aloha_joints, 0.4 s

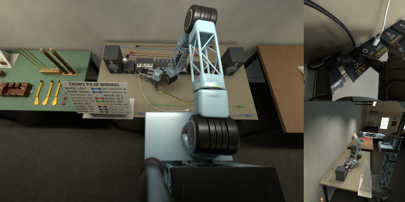R joints 2 81 10 107 -37 -49 -48, 679 218 30, 51 56 -65, -1 76 65, 5, tips 0 -16 157, 30 102 174, 0 12 159, -30 94 176. Torso joints 788. Base. Head 0 69. Camera -5 202 1114, 36 0 -93, 0 -100 0
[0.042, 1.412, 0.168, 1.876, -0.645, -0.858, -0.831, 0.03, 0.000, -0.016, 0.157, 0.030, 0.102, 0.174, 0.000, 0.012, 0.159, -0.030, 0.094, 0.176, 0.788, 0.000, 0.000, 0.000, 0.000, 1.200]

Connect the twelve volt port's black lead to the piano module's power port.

[0.044, 1.412, 0.169, 1.862, -0.651, -0.848, -0.822, 0.00, 0.000, 0.000, 0.148, 0.030, 0.108, 0.170, 0.000, -0.013, 0.142, -0.030, 0.094, 0.176, 0.788, 0.000, 0.000, 0.000, 0.000, 1.198]
